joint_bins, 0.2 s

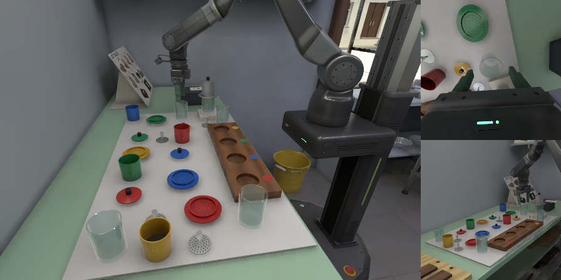R joints 21 51 70 0 59 -6, 585 -271 115, 0 0 -100, -25 -97 0, 81. Torso joints 481. Base. Camera 620 716 409, -15 -87 -46, -99 16 1

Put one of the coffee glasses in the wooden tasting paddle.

128 133 130 128 120 128 188 128 128 128 128
